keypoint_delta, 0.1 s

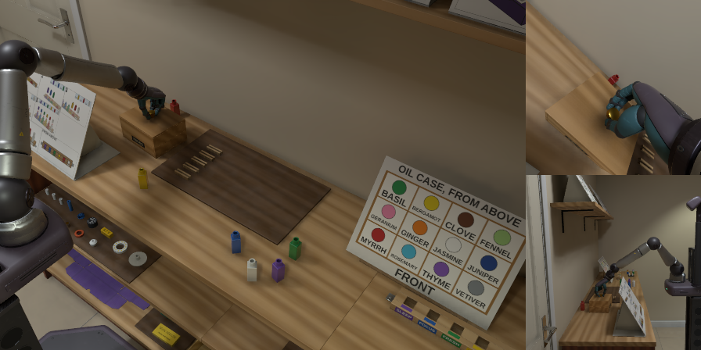R -370 1098 1528, -1 100 0, 47 0 88, 16, tips 14 30 124, 24 61 125, 6 61 125, -10 43 56, -22 42 51. Base. Camera 1207, 1 67 74, 100 -2 0

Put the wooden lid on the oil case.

R501499499497500497502500505t500497500i500503500m500503500r500499501l500500500 B500500500
